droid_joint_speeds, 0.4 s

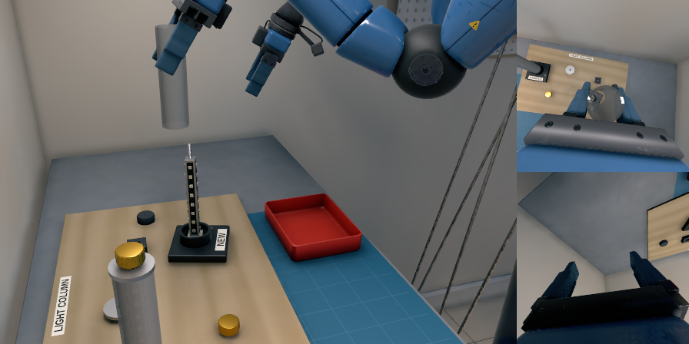R joints 17 -4 125 6 -94 -10, 472 -313 204, 47 -4 -88, 9 100 0, 94. L joints -27 31 99 -19 -102 -152, 630 15 329, 53 9 -84, 17 -99 0, 45. Torso joints 790. Base. Camera 563 737 484, -9 -90 -43, -100 10 0

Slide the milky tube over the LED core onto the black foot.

[0.01, 0.00, -0.01, 0.00, 0.00, 0.00, 0.00, 0.03, -0.15, 0.18, -0.01, -0.05, 0.02, 0.61, 0.000, 0.000, 0.000, 0.000]
